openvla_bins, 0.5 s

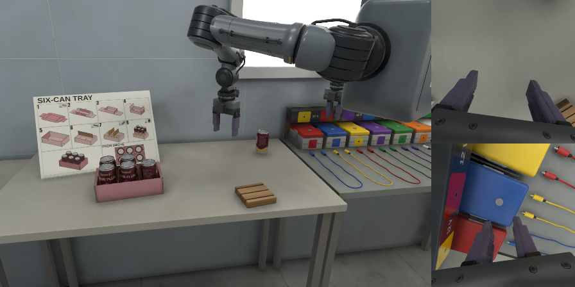R 525 -122 1330, -2 93 37, 66 29 -69, 32. L 39 -52 1162, -2 93 36, 79 24 -57, 78. Base. Camera 511, 2 -93 -36

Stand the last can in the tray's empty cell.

128 128 128 128 128 128 87 210 111 172 127 139 132 212 128 128 128
